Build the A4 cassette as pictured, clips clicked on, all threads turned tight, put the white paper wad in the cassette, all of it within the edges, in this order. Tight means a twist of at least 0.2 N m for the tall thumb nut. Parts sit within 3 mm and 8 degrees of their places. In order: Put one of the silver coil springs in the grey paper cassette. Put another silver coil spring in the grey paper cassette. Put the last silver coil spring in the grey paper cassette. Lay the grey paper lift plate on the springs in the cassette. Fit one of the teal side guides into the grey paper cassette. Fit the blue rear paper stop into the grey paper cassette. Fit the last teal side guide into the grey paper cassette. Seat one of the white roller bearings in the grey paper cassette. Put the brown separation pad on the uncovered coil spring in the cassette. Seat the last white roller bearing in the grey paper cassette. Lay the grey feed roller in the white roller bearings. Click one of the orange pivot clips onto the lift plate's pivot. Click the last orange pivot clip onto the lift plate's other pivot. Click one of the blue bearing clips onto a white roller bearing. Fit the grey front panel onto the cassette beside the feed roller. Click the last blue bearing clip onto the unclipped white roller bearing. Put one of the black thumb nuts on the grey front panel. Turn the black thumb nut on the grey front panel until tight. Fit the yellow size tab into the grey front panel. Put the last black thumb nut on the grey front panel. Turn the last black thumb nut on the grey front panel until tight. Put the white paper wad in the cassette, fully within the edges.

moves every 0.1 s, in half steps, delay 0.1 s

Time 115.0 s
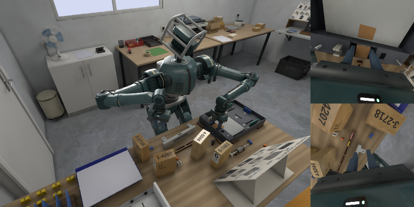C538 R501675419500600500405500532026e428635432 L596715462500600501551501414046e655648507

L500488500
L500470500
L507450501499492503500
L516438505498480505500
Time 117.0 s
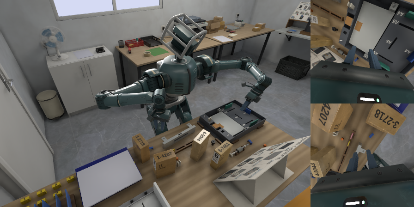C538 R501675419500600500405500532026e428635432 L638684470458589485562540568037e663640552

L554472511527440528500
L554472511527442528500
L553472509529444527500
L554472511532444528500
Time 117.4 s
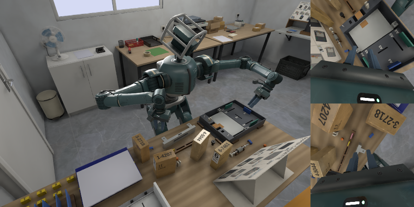C538 R501675419500600500405500532026e428635432 L649678472447583481518533593034e662640555

L552472510532446528500
L552474510532448528500
L543478508528458526500
L531484506521470518500
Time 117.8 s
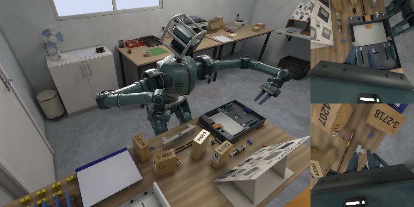C538 R501675419500600500405500532026e428635432 L660672474438576478477510597034e662640554

L518492504512484509500
L505496502505494504500
L500500500
hold
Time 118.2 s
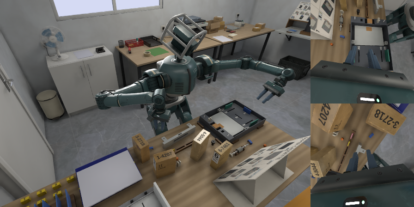C538 R501675419500600500405500532026e428635432 L664671475436573477466500594034e663639553

hold
B500500498
B499501492
B498502484
L500500500 B496502476
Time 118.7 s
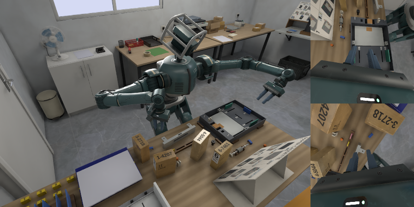C538 R499675419500600500406500533026e428635433 L663671473435573478468500595034e663639552

B495503469
B494504461
B494505453
B493506447
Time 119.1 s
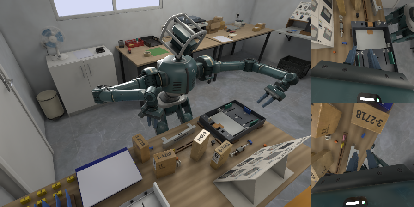C538 R490675426500600500409500542026e420635445 L658671463433573484477500597034e665639543

B492506441
B491507435
B491507430
B490508426
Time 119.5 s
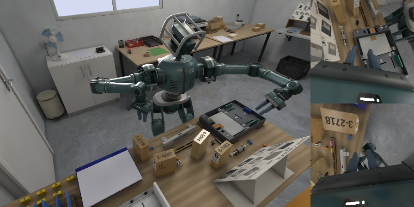C538 R474675438500600500418500558026e410635469 L646671446432573496495500600034e667639523

B489508421
B489509418
B489509415
B489509414
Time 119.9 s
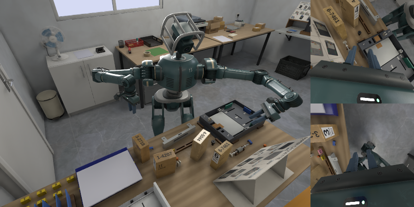C538 R457675459500600500434500575026e401635503 L626671427433573512518500598034e665639498

B488509413
B488510413
B488510414
B489509415
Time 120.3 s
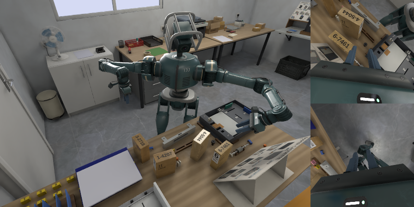C538 R445675486500600500455500589026e402635542 L600671412438573529542500591034e656639471

B489509417
B489509420
B489508424
B490507428
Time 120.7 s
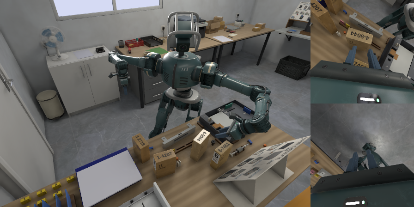C538 R440675513500600500477500597026e412635578 L573671404446573543562500578034e641639448

B491507432
B492507437
B493506444
B493505451
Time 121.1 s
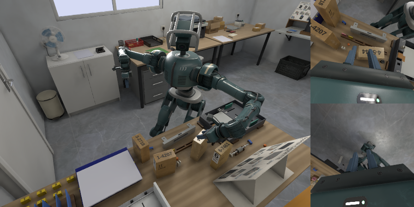C538 R441675537500600500498500600026e429635610 L548671403457573553577500563034e621639430

B494504458
B495503465
B496503473
B497502481
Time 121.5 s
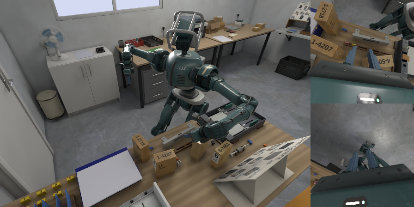C538 R443675548500600500508500600026e437635621 L537671404462573557583500555034e613639425

B499501489
hold
hold
hold
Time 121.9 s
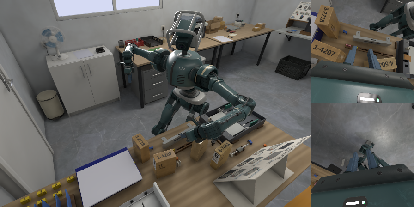C538 R443675551500600500511500599026e441635625 L533671405464573558585500553034e609639422

hold
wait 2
R500508500e500508500 L500508500e500508500
R500520500e500520500 L500520500e500520500
R500528500e500530500 L500528500e500530500
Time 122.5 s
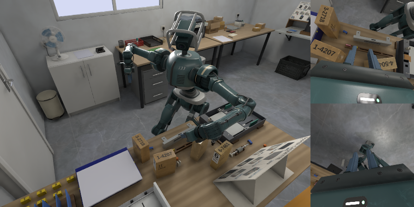C538 R443676551500600500511500599026e441635625 L534671405463573558585500553034e609640423

R500526500e500526500 L500526500e500526500
Re500514500 Le500514500
hold
hold
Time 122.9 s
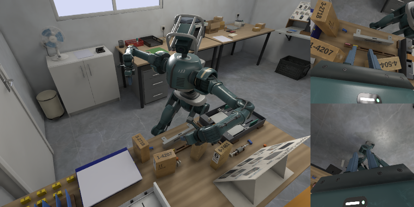C538 R444680551500600500511500599026e441640625 L534676405463573558585500553034e610645423

hold
hold
L499520489
L497544474
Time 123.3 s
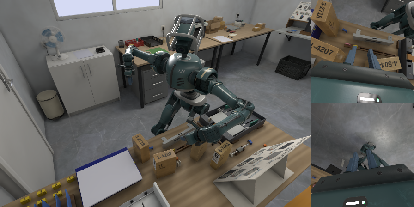C538 R444680551500600500511500599026e441640625 L534676405463573558585500553034e609645423

L493578456
L490600441
L490614437
L490612441
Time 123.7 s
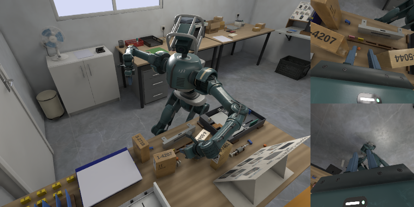C538 R444680551500600500511500599026e441640625 L532693395463573558585500553034e603649420

L494592460
L496562481
L499532494
L498516497
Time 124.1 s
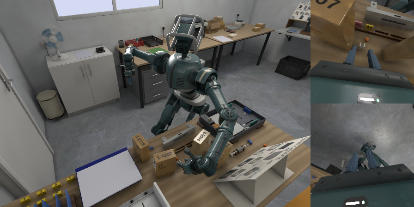C538 R444680551500600500511500599026e441640625 L531710388463573558585500553034e591656418

hold
hold
hold
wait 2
L498510508
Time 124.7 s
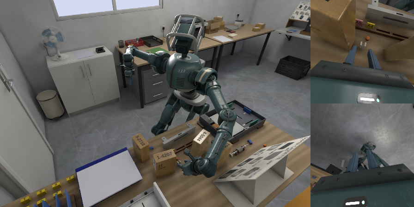C538 R444680551500600500511500599026e441640625 L531711387463573558585500553034e590657418

L493520516502502499500e500500500
L489526522
L487524521
L489524522
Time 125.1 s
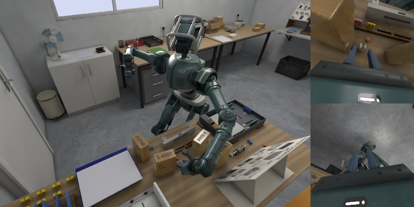C538 R443680551500600500511500599026e441640625 L529715391464573558585500552034e590657418

L491520517
L496512509
hold
L500500500
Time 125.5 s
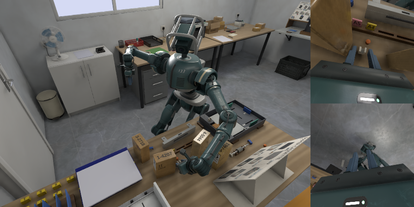C538 R443680551500600500511500599026e441640625 L528719394464573558585500553034e592658419

L500500500500500500466
hold
hold
hold
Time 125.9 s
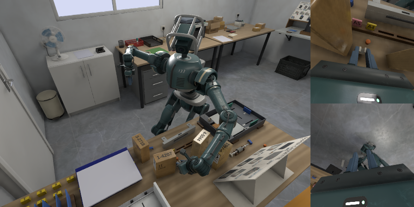C538 R444680551500600500511500599026e441640625 L528719394464573558585500553020e592658419

hold
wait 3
L500478500
L500452500
L500414500
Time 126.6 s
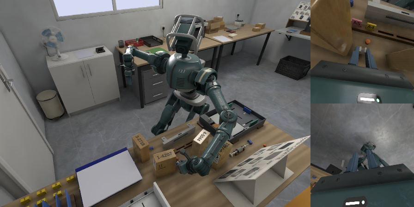C538 R444680551500600500511500599026e441640625 L528717394464573558585500553019e592658419

L500388500
L497372504497504504500
Re500500500 L493380513491510509500e519456501
L483416528480524522500
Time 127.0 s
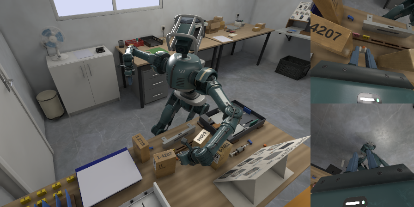C538 R444680551500600500511500599026e441640625 L528696394464573558585501552019e596651419

L476456539468536534500
L470486544461544538500
L468498545459546537500
L467502548460546536500
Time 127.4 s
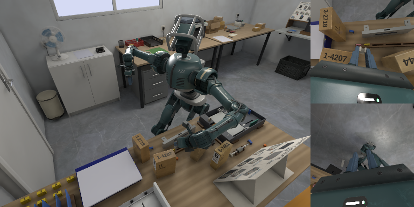C538 R444680551500600500511500599026e441640625 L523684401461577551592528528019e602647420

L469502547459548534500
L471502546457548533500
L469502547456548532500
L468500545456548527500
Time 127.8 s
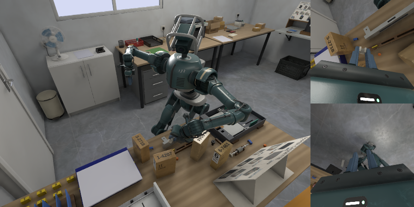C538 R444680551500600500511500599026e441640625 L516684411457581541584552485019e607648422

L468500545456550524500e502494499
L469500547456552524500
L469500547455550523500
L469500547454550521500
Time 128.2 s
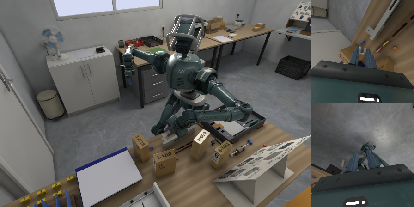C538 R444680551500600500511500599026e441640625 L509684422454584529555552435019e607647422

L468500545453550519500
L470500544451552516500
L469500547452552513500
L469500547452552513500
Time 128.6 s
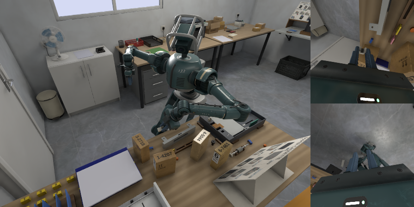C538 R444680551500600500511500599026e441640625 L503685432451586517519529406019e603647420

L469500547453552510500e466492489
L471500546452552508500e458488491
L468500545451552507500
L469500547449552503500
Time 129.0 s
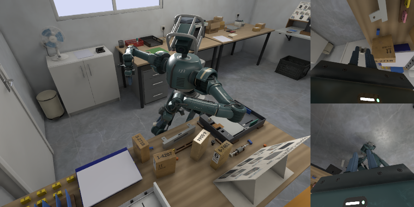C538 R444680551500600500511500599026e441640625 L497685440450586507486500401019e597646419

L469498547450550501500
L469498547452550500500
L471500546451552498500
L471498546450552496500
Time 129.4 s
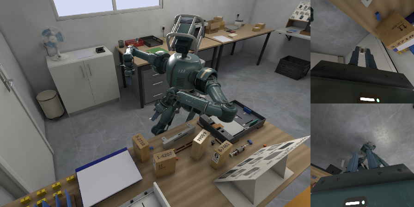C538 R444680551500600500511500599026e441640625 L491685450449586495451466419019e585644417

L469498547450550493500
L469498547449550492500e419470511
L470500549450550489500e415462520
L470498549449550487500
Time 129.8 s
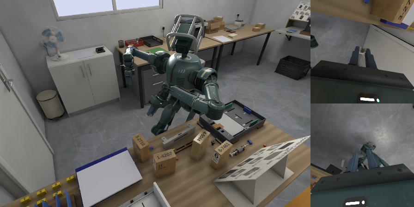C538 R443680551500600500511500599026e441640625 L484684460448584483426446459019e569640418

L469498547451548486500
L469496547450548484500
L472498548449548483500
L472498548450548480500
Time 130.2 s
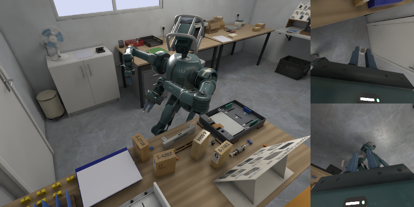C538 R444680551500600500511500599026e441641625 L478684470448581472415449509019e551632425

L472498548451546477500
L470500549451544474500
L470506549451544474500
L475532541457538476500
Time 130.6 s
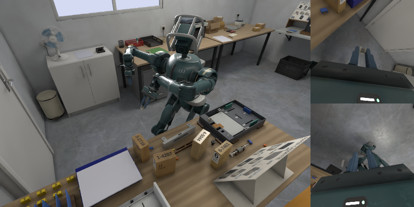C538 R444680551500600500511500599026e441640625 L472684480449577461419474552019e534624437

L482556533466530480500
L488564520482518489500
L495554507
L500532500
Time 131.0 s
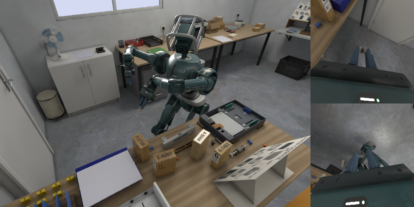C538 R443680551500600500511500599026e441641625 L468695487450573453432500573019e522626448

L502512499
L500502500500500500500
L500500500
L500498500
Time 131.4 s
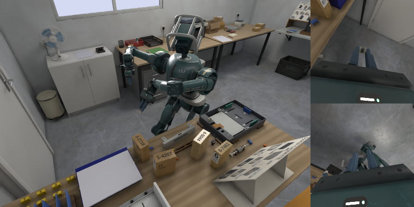C538 R444680551500600500511500599026e441641625 L468698486450573454432500573019e522627448

R500490500e500488500 L500490500e497484504
R500478500e500474500 L500476500e497470504
R500470500e501468502 L500470500e499466503
R500476500e501476502 L500476500e501476502
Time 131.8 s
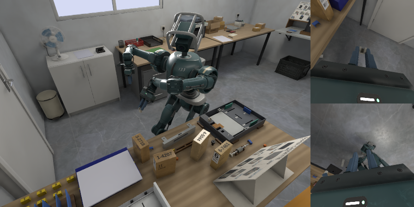C538 R443677551500600500511500599026e441638625 L468694486450573453432500573019e522624449

hold
hold
hold
hold
B500500502
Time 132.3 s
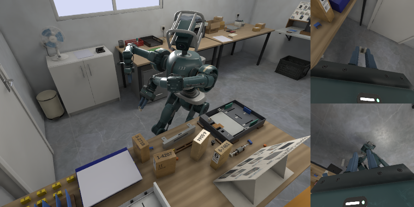C538 R443675551500600500511500599026e441635625 L468692486450573454432500573019e522621449

B499500509
B499500520
B498499533
B497499546
